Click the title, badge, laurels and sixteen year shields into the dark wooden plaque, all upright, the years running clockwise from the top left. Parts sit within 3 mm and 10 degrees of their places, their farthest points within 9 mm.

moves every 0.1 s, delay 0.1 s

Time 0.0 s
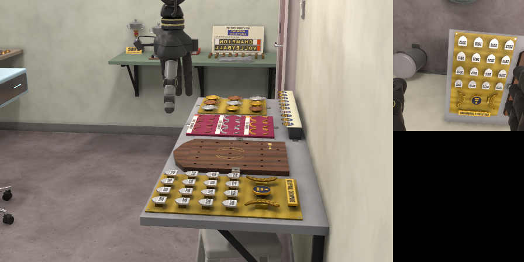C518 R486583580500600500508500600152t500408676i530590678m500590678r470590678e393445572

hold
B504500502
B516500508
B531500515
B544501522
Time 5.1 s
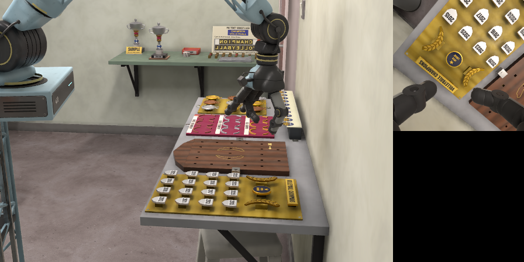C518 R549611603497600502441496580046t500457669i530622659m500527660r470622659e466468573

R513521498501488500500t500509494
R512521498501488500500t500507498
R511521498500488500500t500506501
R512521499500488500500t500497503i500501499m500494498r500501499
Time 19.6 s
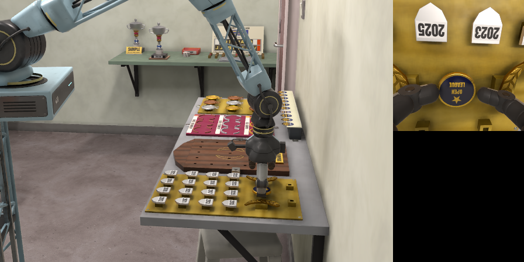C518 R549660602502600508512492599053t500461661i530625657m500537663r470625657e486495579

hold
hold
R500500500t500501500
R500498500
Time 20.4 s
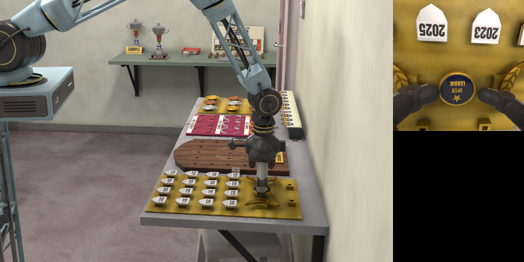C518 R550659602501600508512492599052t500462661i530625657m500537663r470625657e486494579

hold
hold
hold
R500502499
R500505498
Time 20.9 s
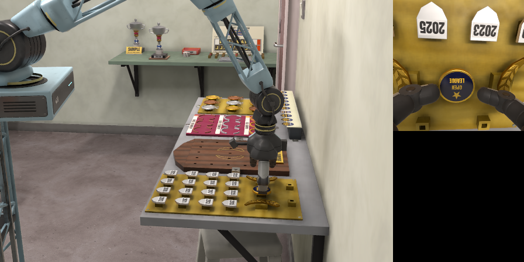C518 R550658602501600508512492599052t500462661i530625657m500537663r470625657e486495579

R499506499499500499500
R499506500
hold
hold
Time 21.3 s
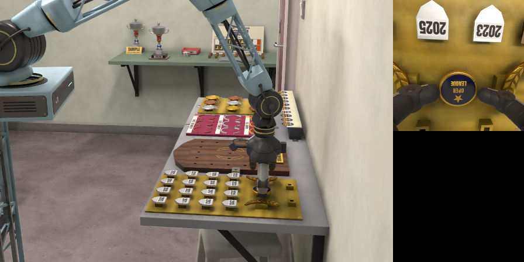C518 R550661602502600507512493599052t500462661i530625657m500537663r470625657e487496580

Rm500498497
R500500500m500495497
Rm500495497
Rm500496499
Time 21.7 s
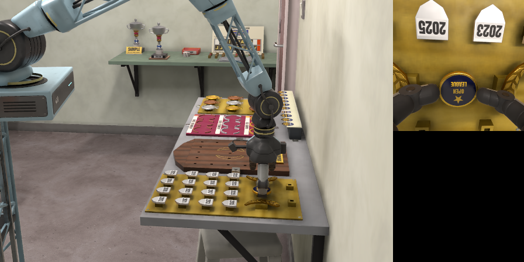C518 R550661601502600507512493599049t500462661i530625657m500534661r470625657e487496579

Rt500501500m500499500
Rt500504499i500496504m500497499r500497502
Ri500493506m500495498r500492506
Rt500504499i500493506r500492507
R500499500t500505496i500492506m500493497r500492506
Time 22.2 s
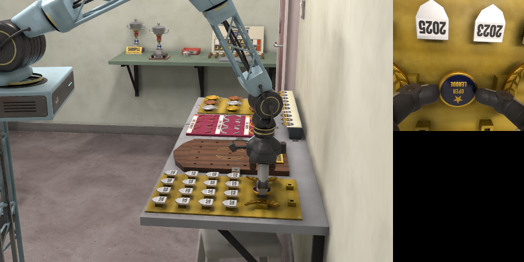C518 R550661601502600507512493599048t500462660i530620661m500533661r470619661e487496579

Ri500492506r500492506
R500498500i500492506r500492506
R500498500t500504498i500492505r500492505
R500497500i500492505r500492505
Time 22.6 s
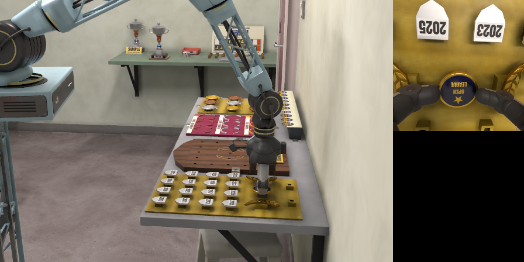C518 R550660601502600507512493599047t500463658i530612667m500534661r470612667e486495579

R500496500i500492505
R500493500i500492505r500493504
R499489503
R498485508
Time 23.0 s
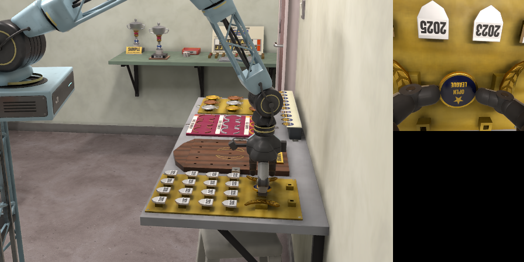C518 R550659601502600507512493599048t500463658i530603673m500534661r470604672e486494579

R496486518r500497501
R495489528
R493493538501501501500r500497501
R491494545r500496501
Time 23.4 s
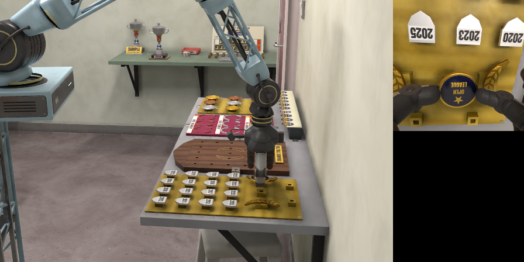C518 R548653610502600507512493599048t500463658i530600675m500534661r470598675e484489586

R489495549500500500500
R488496553
R488497555
R488498555
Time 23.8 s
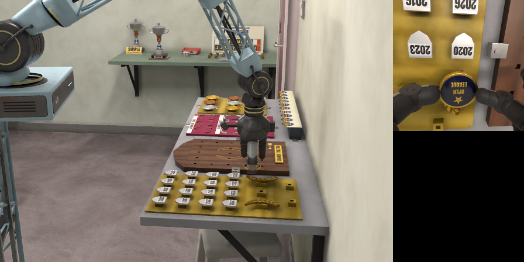C518 R544651629502600508512492599048t500463658i530600675m500534661r470594676e483487597

R489499556
R489500556501500500500
R488501555t500503500m500492496
R488502553
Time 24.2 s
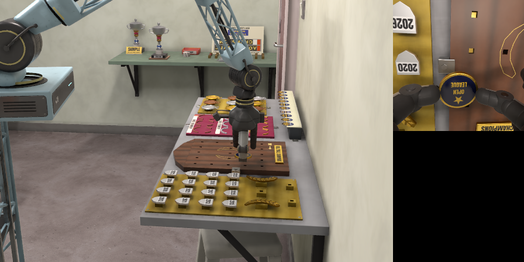C518 R539651652501600508512492599048t500463658i530600675m500534661r470594676e482487613

R489503551
R491504548500501500500
R492505541
R493505535501500500500
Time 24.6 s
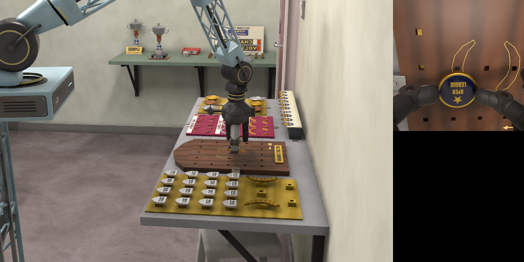C518 R534653676501600508513492599048t500462659i530600675m500533660r470594676e479490631

R494508525
R496510516
R498509508
R500506503
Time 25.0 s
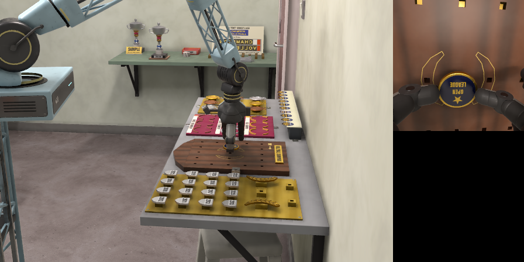C518 R531656685501600508513491599048t500462659i530600675m500533660r470594676e479493636

R500503500
hold
hold
hold
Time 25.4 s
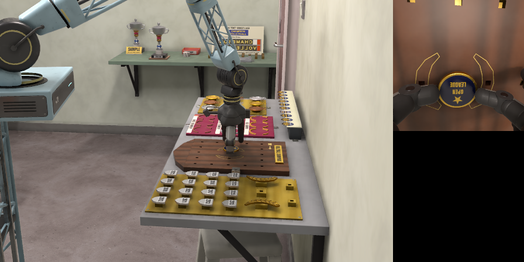C518 R531658686501600509513491599048t500462659i530600675m500533660r470594676e480494637

R498501499
R497502498501501500500
R498503498
R500504499
